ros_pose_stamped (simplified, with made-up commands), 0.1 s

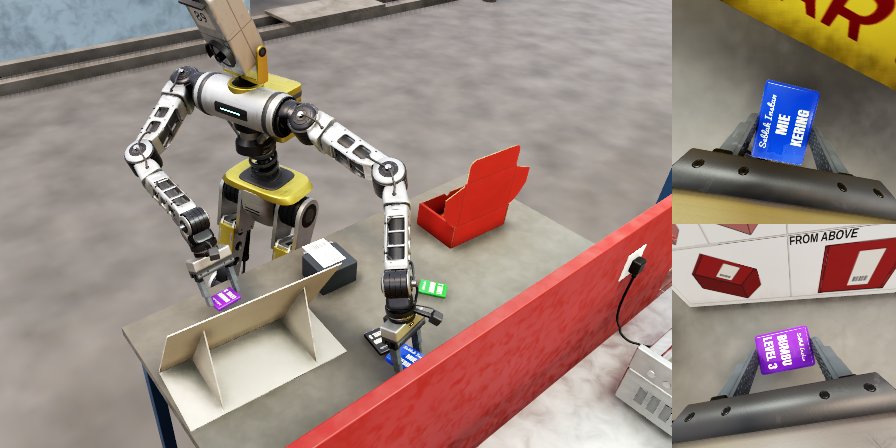R 427 214 71, 11 44 -89, 97 -22 0, 73. L 339 716 66, 4 26 -96, 99 -14 0, 69. Base. Camera 1216 1034 1117, -69 -42 -59, -54 84 3
right_pose: {position: {x: 0.4268, y: 0.2145, z: 0.0708}, orientation: {x: -0.760, y: -0.606, z: -0.185, w: 0.145}}
right_gripper: {position: 0.0725}
left_pose: {position: {x: 0.3391, y: 0.7159, z: 0.0657}, orientation: {x: -0.747, y: -0.651, z: -0.101, w: 0.089}}
left_gripper: {position: 0.0689}
base: {forward: 0.0000, left: 0.0000, turn_left: 0.000}

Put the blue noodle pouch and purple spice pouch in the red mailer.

right_pose: {position: {x: 0.4236, y: 0.1661, z: 0.0989}, orientation: {x: -0.801, y: -0.552, z: -0.190, w: 0.130}}
right_gripper: {position: 0.0666}
left_pose: {position: {x: 0.2954, y: 0.6992, z: 0.1049}, orientation: {x: -0.772, y: -0.626, z: -0.087, w: 0.070}}
left_gripper: {position: 0.0657}
